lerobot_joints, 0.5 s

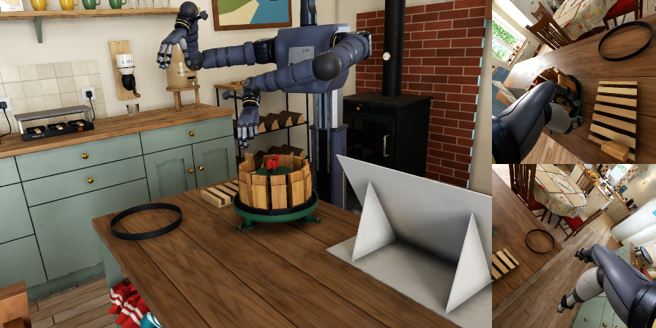R joints 80 56 -42 108 -111 103 -142, 531 -303 495, 0 0 -100, 100 0 0, 96, tips 15 -12 123, 21 106 124, 4 106 125, -13 107 122, -28 104 102. L joints 83 11 -102 100 48 -95 117, 509 -3 199, -2 0 -100, -91 -42 2, 21, tips 15 -29 125, 23 -65 125, 6 -65 125, -9 -40 66, -21 -39 59. Torso joints 790. Base. Camera 1550 895 560, -72 -63 -30, -64 77 -7
{"right_j1.pos": 80.2, "right_j2.pos": 56.4, "right_j3.pos": -42.2, "right_j4.pos": 107.7, "right_j5.pos": -111.2, "right_j6.pos": 102.5, "right_j7.pos": -141.6, "right_grip.pos": 100, "right_thumb_x.pos": 14.9, "right_thumb_y.pos": -12.1, "right_thumb_z.pos": 123.1, "right_index_x.pos": 21.1, "right_index_y.pos": 105.7, "right_index_z.pos": 124.2, "right_middle_x.pos": 4.0, "right_middle_y.pos": 106.3, "right_middle_z.pos": 125.3, "right_ring_x.pos": -12.5, "right_ring_y.pos": 106.7, "right_ring_z.pos": 121.6, "right_little_x.pos": -28.1, "right_little_y.pos": 104.4, "right_little_z.pos": 102.2, "left_j1.pos": 82.6, "left_j2.pos": 11.3, "left_j3.pos": -102.0, "left_j4.pos": 99.8, "left_j5.pos": 48.5, "left_j6.pos": -94.9, "left_j7.pos": 117.0, "left_grip.pos": 22, "left_thumb_x.pos": 14.5, "left_thumb_y.pos": -29.1, "left_thumb_z.pos": 124.7, "left_index_x.pos": 23.4, "left_index_y.pos": -64.8, "left_index_z.pos": 125.2, "left_middle_x.pos": 6.3, "left_middle_y.pos": -65.1, "left_middle_z.pos": 125.0, "left_ring_x.pos": -9.5, "left_ring_y.pos": -40.4, "left_ring_z.pos": 65.7, "left_little_x.pos": -21.4, "left_little_y.pos": -38.8, "left_little_z.pos": 59.4, "t1.pos": 789.8, "forward.pos": 0.0, "left.pos": 0.0, "turn_left.pos": 0.0}

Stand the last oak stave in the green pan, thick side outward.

{"right_j1.pos": 80.1, "right_j2.pos": 56.4, "right_j3.pos": -42.2, "right_j4.pos": 107.8, "right_j5.pos": -111.2, "right_j6.pos": 102.5, "right_j7.pos": -141.5, "right_grip.pos": 100, "right_thumb_x.pos": 14.9, "right_thumb_y.pos": -12.0, "right_thumb_z.pos": 123.1, "right_index_x.pos": 21.1, "right_index_y.pos": 105.6, "right_index_z.pos": 124.3, "right_middle_x.pos": 3.9, "right_middle_y.pos": 106.3, "right_middle_z.pos": 125.3, "right_ring_x.pos": -12.6, "right_ring_y.pos": 106.7, "right_ring_z.pos": 121.6, "right_little_x.pos": -28.2, "right_little_y.pos": 104.3, "right_little_z.pos": 102.2, "left_j1.pos": 82.5, "left_j2.pos": 12.9, "left_j3.pos": -105.5, "left_j4.pos": 108.3, "left_j5.pos": 41.9, "left_j6.pos": -85.5, "left_j7.pos": 107.4, "left_grip.pos": 21, "left_thumb_x.pos": 14.6, "left_thumb_y.pos": -29.2, "left_thumb_z.pos": 124.7, "left_index_x.pos": 23.4, "left_index_y.pos": -64.9, "left_index_z.pos": 125.2, "left_middle_x.pos": 6.4, "left_middle_y.pos": -65.1, "left_middle_z.pos": 125.0, "left_ring_x.pos": -9.5, "left_ring_y.pos": -40.4, "left_ring_z.pos": 65.7, "left_little_x.pos": -20.9, "left_little_y.pos": -38.7, "left_little_z.pos": 59.3, "t1.pos": 790.0, "forward.pos": 0.0, "left.pos": 0.0, "turn_left.pos": 0.0}
